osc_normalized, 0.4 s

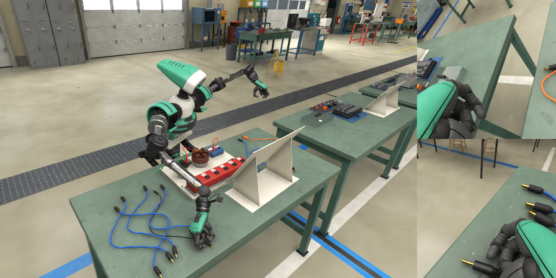R 642 -649 -3, 51 -10 -85, -20 -98 -1, 11, tips 17 29 106, 18 66 108, 6 44 74, -10 40 66, -21 39 60. L 448 457 269, 0 -1 -100, -92 -39 0, 16, tips 18 -25 106, 17 -68 108, 6 -44 74, -10 -40 66, -21 -39 60. Base. Camera 979 -1319 917, -41 77 -48, 87 49 4

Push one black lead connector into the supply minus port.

[-0.002, 0.002, 0.028, 0.006, 0.004, -0.002, 0.77, 0.000, 0.000, 0.000, 0.000, 0.000, 0.000, 0.000, 0.000, 0.000, 0.000, 0.000, 0.000, 0.000, 0.000, 0.000, 0.000, 0.000, 0.000, 0.000, 0.000, 0.000, 0.67, 0.000, 0.000, 0.000, 0.000, 0.000, 0.000, 0.000, 0.000, 0.000, 0.000, 0.000, 0.000, 0.000, 0.000, 0.000, 0.000, 0.000, 0.000]
